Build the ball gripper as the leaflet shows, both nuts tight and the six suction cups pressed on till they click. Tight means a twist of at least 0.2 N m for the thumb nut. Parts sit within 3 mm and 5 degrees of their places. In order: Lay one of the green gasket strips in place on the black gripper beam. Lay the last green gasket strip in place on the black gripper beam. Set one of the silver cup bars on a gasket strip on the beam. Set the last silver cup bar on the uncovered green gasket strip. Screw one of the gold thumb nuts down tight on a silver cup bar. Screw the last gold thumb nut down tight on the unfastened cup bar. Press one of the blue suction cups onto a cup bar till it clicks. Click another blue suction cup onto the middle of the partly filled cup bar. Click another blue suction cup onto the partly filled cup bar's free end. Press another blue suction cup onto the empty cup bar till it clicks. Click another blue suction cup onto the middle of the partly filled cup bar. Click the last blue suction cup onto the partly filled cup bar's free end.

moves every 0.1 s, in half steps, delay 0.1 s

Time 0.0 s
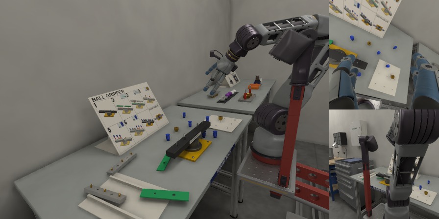C518 R552538465452574547527461588126t518426647i518574647m482574647r482426647e676492446

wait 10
B500503500
B500512500
B500524500
B500537500
B500548499
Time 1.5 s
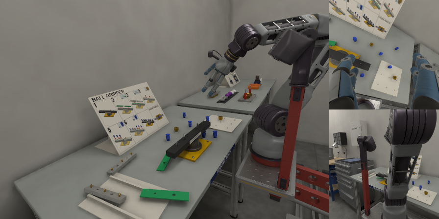C518 R548538460452574547527461588126t518426647i518574647m482574647r482426647e674492442

B500557499
B500563499
B500567500
B499569500
B499569500
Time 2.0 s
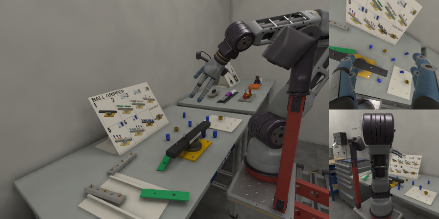C518 R530538436452574548527461588126t518426647i518574647m482574647r482426647e657492419

B500566499
B500560499
B500552499
B500543500
B500532500
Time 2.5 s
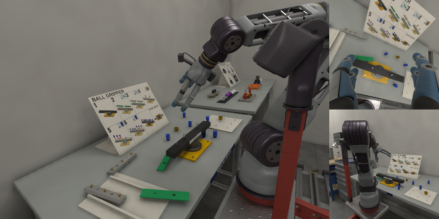C518 R511538411452574548527461588126t518426647i518574647m482574647r482426647e637492393

B500520500
hold
hold
hold
hold
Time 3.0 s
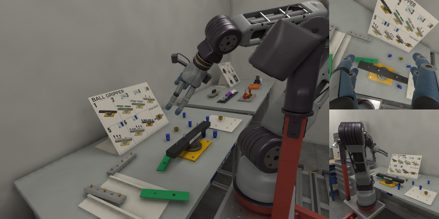C518 R507538406452574548527461588126t518426647i518574647m482574647r482426647e632492385

hold
R496506483493498502500t500502500i500498500m500498500r500502500
R490512465484494504500t500505500i500495500m500495500r500505500
R486518443474490506500t500508500i500492500m500492500r500508500
R483522428467488506500t500510500i500490500m500490500r500510500
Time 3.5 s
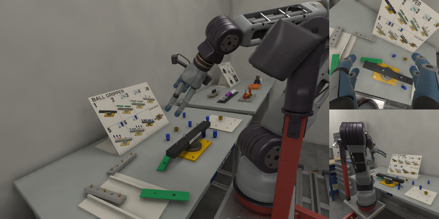C518 R506540401449576541526467591124t518430647i518570647m482570647r482430647e632492387

R481520413461486507500t500510500i500490500m500490500r500510500
R483516405458486510500t500508500i500490500m500490500r500510500
R486510401456488510500t500506500i500489500m500489500r500511500
R488506402454488509500t500505500i500489500m500489500r500511500
R490500411459490508500t500506500i500489500m500489500r500511500
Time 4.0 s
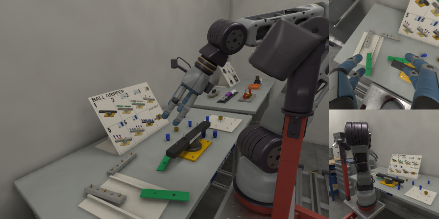C518 R502544377441580509517502599093t518444647i518553647m482553647r482447647e631493391

R494496424463492507500t500507500i500489496m500489496r500511496
R498494442472494505500t500508500i500489491m500489491r500511491
R498494458479496503500t500508498i500489487m500490487r500511487
R500496477487498501500t500508495i500491488m500491488r500509488
Rt500509491i500497493m500496493r500503493
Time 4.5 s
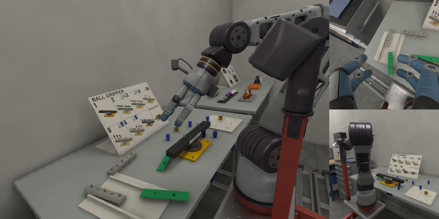C518 R500543361438577485512527595063t518456646i518535636m482535636r482465636e631493395

Rt500509488i500498496m500497496r500502496
Rt500507491
Rt500502495
Rt500502497
R500502500t500503497
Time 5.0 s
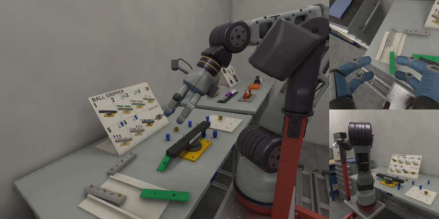C518 R501543361438577484511529595049t518466633i518531630m482531630r482469630e631493395

R498508500t500502502i500496499m500496499r500504499e498506501
R498518500t500499501i500500501m500501500r500500501e497518503
R500530500t500501499i500501500m500501500r500499500e499532506
R500540500e498542508
R500552500i500501500r500499500e498546508
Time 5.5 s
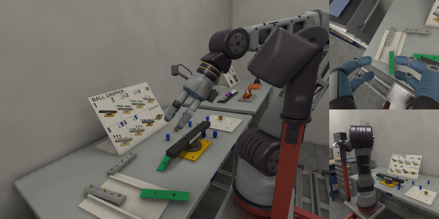C518 R500548361438577485511528595046t518469631i518531631m482530630r482469631e631496395

R500556500e499546506
R500548500e499544504
R500544500e500544502
R500544500e500544500
R502544500e502544500
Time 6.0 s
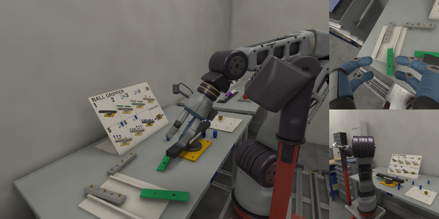C518 R500561361438577485511528595046t518469631i518531631m482531630r482469631e630508397

R502540500e502544499
R500540498e500544498
R500546498e501544496
R500546500e502544492
R500544500e502544490
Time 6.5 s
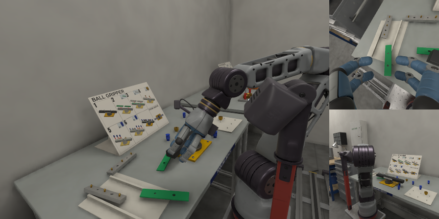C518 R501572360438577485511528595046t518469631i518531631m482531630r482469631e631519396

R500544500e503544488
R500544500e503542488
R500542500e503540486
R500534500e504540484
R500522500e504534484
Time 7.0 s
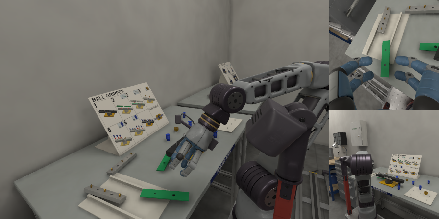C518 R501583360438577485511528595046t518469631i518531631m482531630r482469631e632530393

hold
hold
R500500502
hold
R500502500
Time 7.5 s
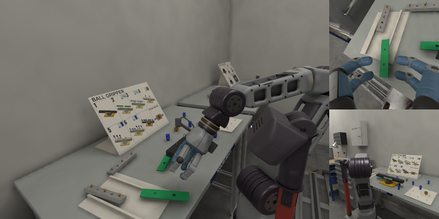C518 R500585361438577484511529595046t518469631i518531631m482531630r482469631e632534391

R499504498500500498500
R489514495505498489500
R477524492508498477500
R468532490511498464500
R464532487512498453500
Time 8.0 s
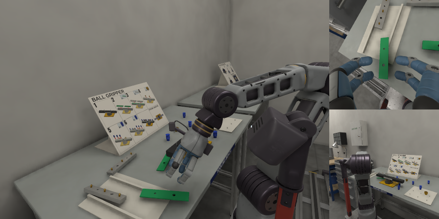C518 R498588360446583487513524596046t518469631i518531631m482531630r482469631e626530390

R462534486514498446500
R466534487514498444500
R471532491513498450500
R477530492510500459500
R485526494507500471500
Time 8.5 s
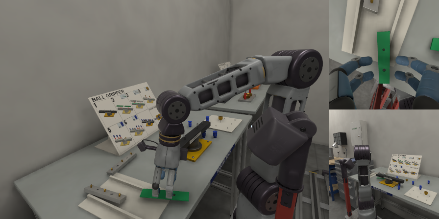C518 R491597357488599497518505598046t518469631i518531631m482531630r482469631e591518382

R493526496504500483500
R498526500502500492500
R500526500
R500516500
hold
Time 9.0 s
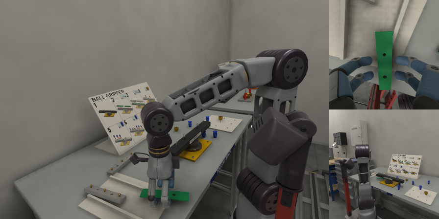C518 R490603357500600500519500598046t518469631i518531631m482531630r482469631e579517379

hold
Rt500502500
R500502500t500505500i500496500m500497500r500504500
Rt500508500i500493500m500493500r500507500
R500502500500502500500t500510500i500490500m500490500r500510500
Rt500509500i500489500m500489500r500511500
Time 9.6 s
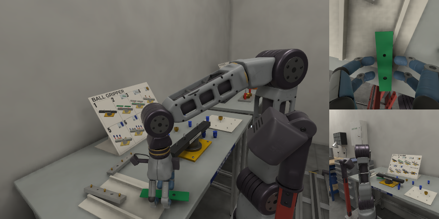C518 R490604356500600500519500598035t518476631i518527631m482526630r482473631e579517379

R500500500500502500500t500497500i500499500m500499500r500501500
R500502500500504500500t500498498i500496497m500497498r500502498
R500502500i500497497
Rt500503499i500495498m500495498r500505498
R500500500500502500500i500495499m500495499r500505499
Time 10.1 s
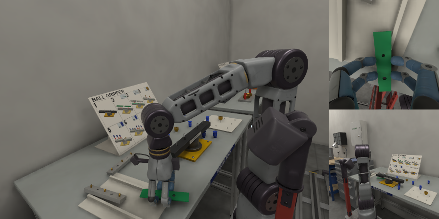C518 R490604357500600500521500598027t518477629i518521629m482521629r482478630e579517379

R500500500500504500500r500505499
R500502500
hold
hold
R501480502500502500500
R506458510500506500500
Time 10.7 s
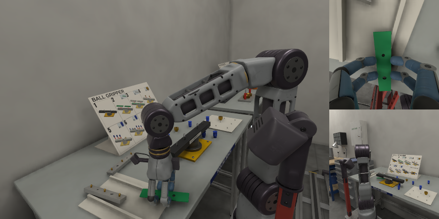C518 R490604357500600500523500597026t518478630i518520630m482521630r482479630e579517379

R516438533500516500500t500503499r500506498
R528436559498530500500i500494498m500494498r500507497
R541438581500544500500t500504498
R547444592500552500500i500492497m500492497r500508497
R551450600500558498500t500505497i500492496r500509496
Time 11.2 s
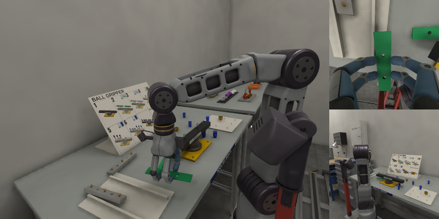C518 R495590367499600499542501591026t518478630i518520630m482521630r482479630e589518380

R551456602500562498500i500491496m500491496r500510496
R551462602502564499500t500506497i500490495m500490495r500511495
R551466602502566499500t500507497i500489495m500489495r500512495
R552470602502570499500i500488494r500512494
R552472604502572499500
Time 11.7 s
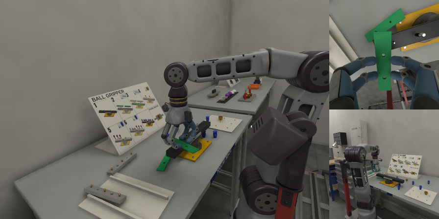C518 R508579393499600499583501556026t518478630i518520630m482521630r482479630e601520373

R552476604502572499500
R552480604500572498500
R552484604500572498500
R552488604503572497500
R552496606503570497500
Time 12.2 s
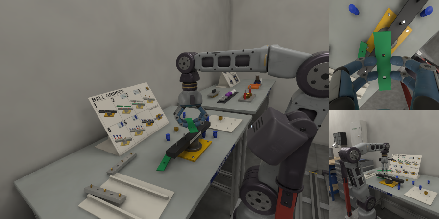C518 R521573419499600498600501496026t518478630i518520630m482521630r482479630e597521363

R550504604502568499500
R545518592502558499500
R537532575500546498500
R523542549500528498500
R512542526502514499500
